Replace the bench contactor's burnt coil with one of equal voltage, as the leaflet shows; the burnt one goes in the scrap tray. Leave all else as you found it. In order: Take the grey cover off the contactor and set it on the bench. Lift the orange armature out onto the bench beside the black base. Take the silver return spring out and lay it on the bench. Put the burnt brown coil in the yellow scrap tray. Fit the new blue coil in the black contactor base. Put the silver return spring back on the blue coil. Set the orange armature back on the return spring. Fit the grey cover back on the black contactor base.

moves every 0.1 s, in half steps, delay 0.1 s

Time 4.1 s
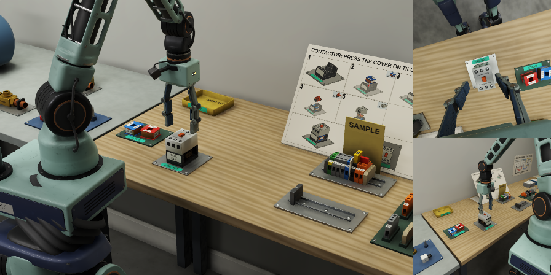C527 R475703674500600500418500557074e445573617

hold
R501516507
R500534513
R500540509
R498538504
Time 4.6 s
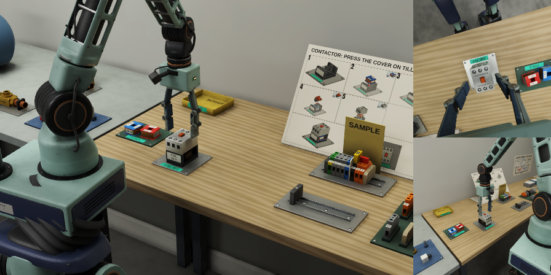C527 R475708676500600500418500557074e448575619

R500534500
R500530500
R500522500
R501514498
hold
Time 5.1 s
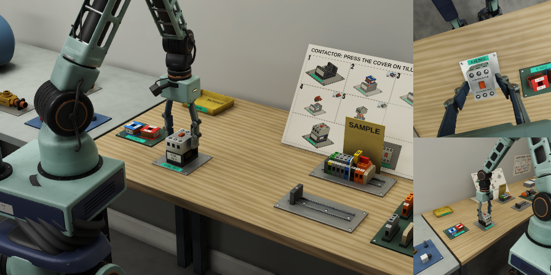C527 R475716676500600500418500557074e453578623

R498502499
R497500501500500500473
hold
hold
hold
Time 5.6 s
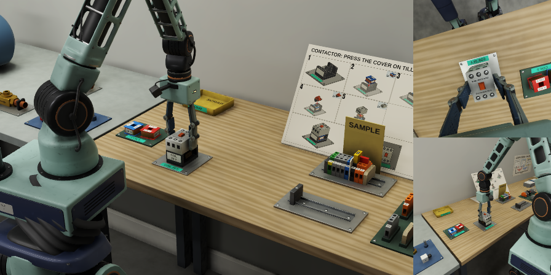C527 R475716676500600500418500557056e453579624

hold
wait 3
R500490500
R500478500
R500460500
R501454498
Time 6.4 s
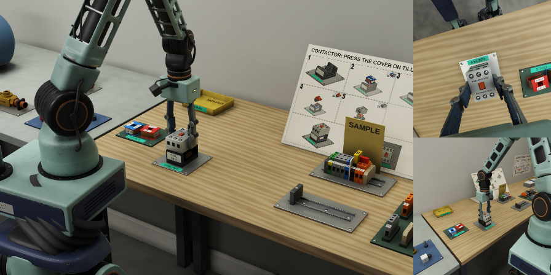C527 R475714676500600500418500557055e452578623

R503454499
R500462500
R500478500
hold
hold
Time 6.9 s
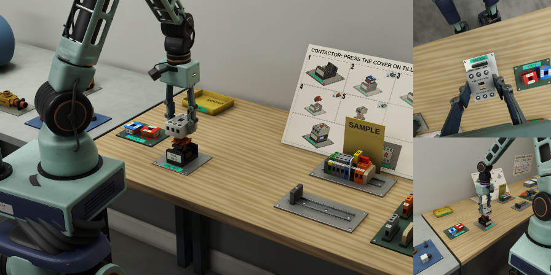C527 R475704676500600500418500557055e446574618

R500500500
R503498499
R517490488
R535484473
R553494459
R566512452
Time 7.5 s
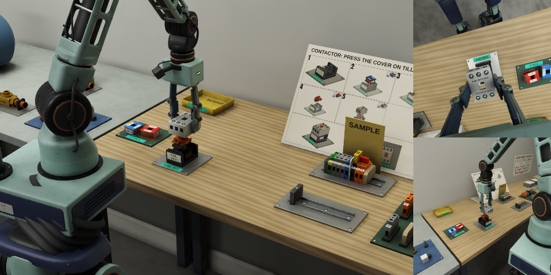C527 R477703674500600500418500557055e446573616

R566530452
R561542456e549520490
R551556463
R542568469
R525566481
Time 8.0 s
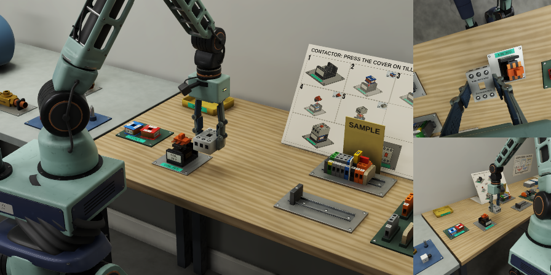C527 R496711661499600500418499557055e458578613

R511560490
R504546497
R501534498
R498520499
R498510499500500500515
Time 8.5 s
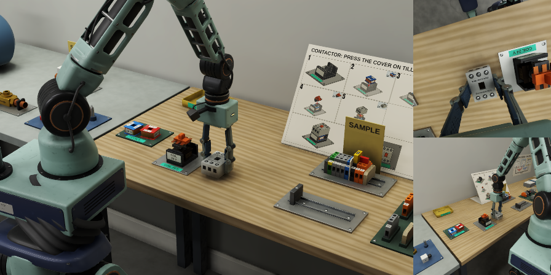C527 R499726658500600500418500557055e467585617

R500502500
R500502500
hold
hold
hold
R500484500
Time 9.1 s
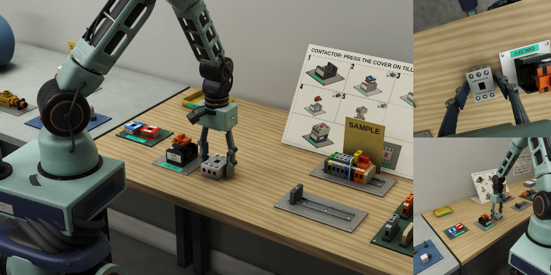C527 R499728658500600500418500557070e468586618

R500468500
R500456500
R497450501500500500490
R485438513
R469430523
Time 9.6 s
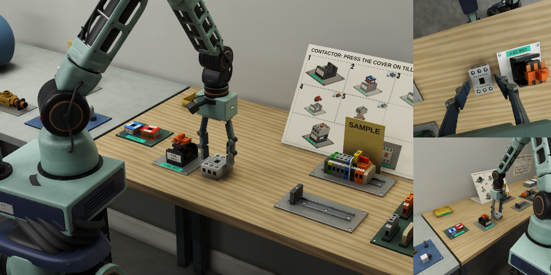C527 R499719658500600500418500557068e462581615

R452438535
R438454546
R430470553
R430482553
R441500545e490500515
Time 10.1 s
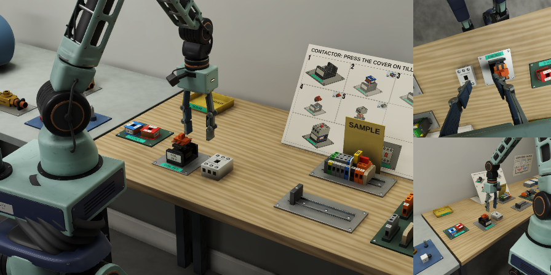C527 R485704668500600500418500557060e449574615

R454514536
R475512519
hold
R500500500
hold
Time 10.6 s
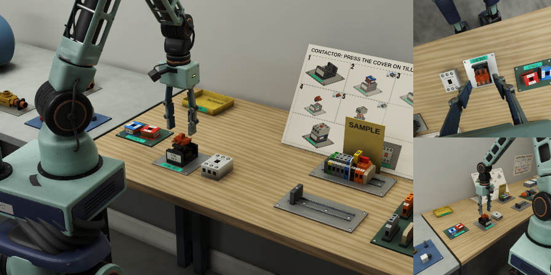C527 R475705676500600500418500557060e447574618

R500504500
R500518500
R502532501
R501538503
R500536500
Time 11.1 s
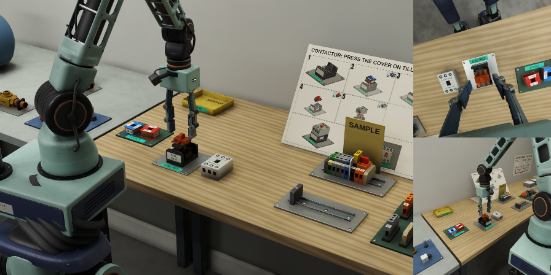C527 R475709676500600500418500557060e449576620

R500526500
R500516500
R501508498
hold
R500500500
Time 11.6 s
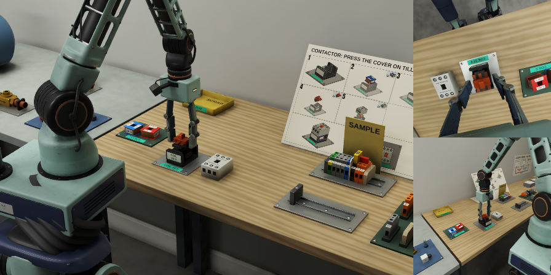C527 R475715676500600500418500557060e453578623

R500500500500500500473
hold
hold
hold
hold
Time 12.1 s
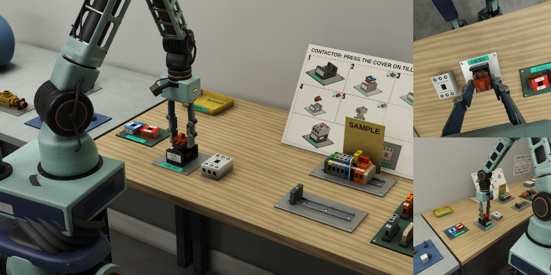C527 R475715676500600500418500557041e453578623

hold
hold
R500500500500500500490
hold
hold
hold
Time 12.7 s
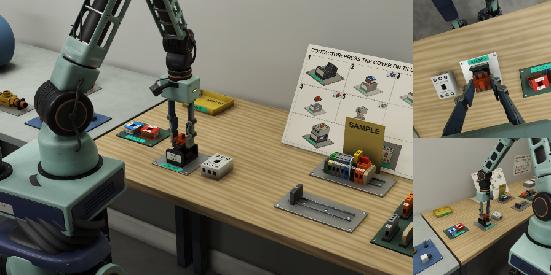C527 R475715676500600500418500557041e453578623

hold
R500490500
R500482500
R500472500
R500468500
R500476500
hold
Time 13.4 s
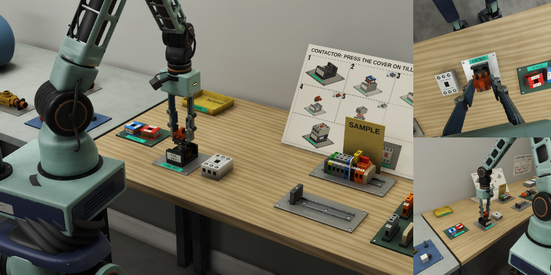C527 R475710676500600500418500557041e450576621

hold
hold
R529502509
R562506519
R584514523
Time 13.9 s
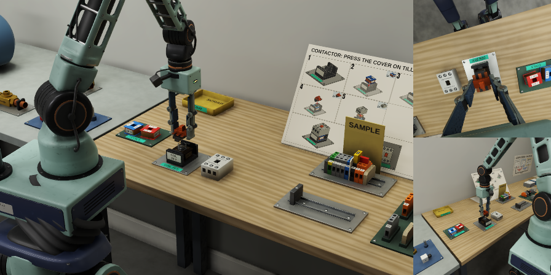C527 R477709677500600500418500557041e451577621

R592520525
R594530526
R588538525
R568548520e553552519
R542552514
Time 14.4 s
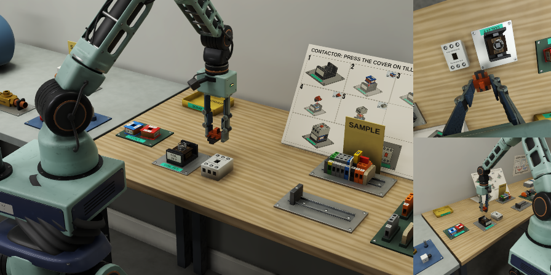C527 R502716684499600499418499557041e467589627

R521546508
R505534503
R500520500
R498512499500500500515
hold
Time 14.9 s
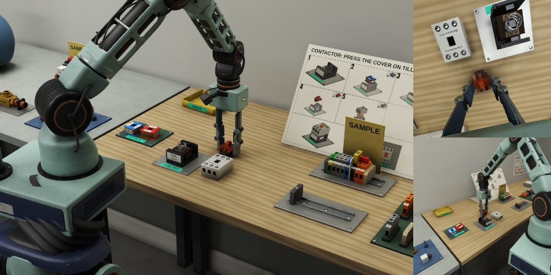C527 R508727685500600500418500557041e474597631

hold
hold
hold
hold
R500484500
R500466500
